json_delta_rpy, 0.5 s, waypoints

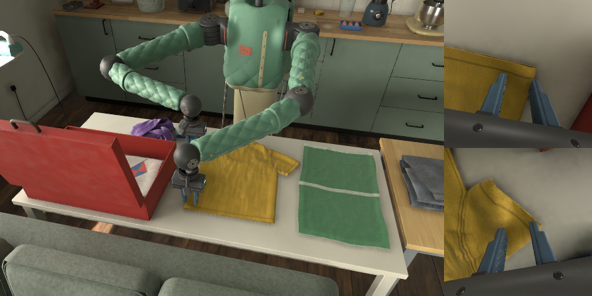R 686 -179 831, 0 0 -100, 0 -100 0, 31. L 989 -106 832, 1 0 -100, 1 -100 0, 32. Base. Camera 1752 170 1739, -76 -16 -64, -21 98 1

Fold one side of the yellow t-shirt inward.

{"right": {"position": {"x": 0.8, "y": 0.0, "z": -16.4}}, "left": {"position": {"x": 0.5, "y": 0.2, "z": -17.6}}}
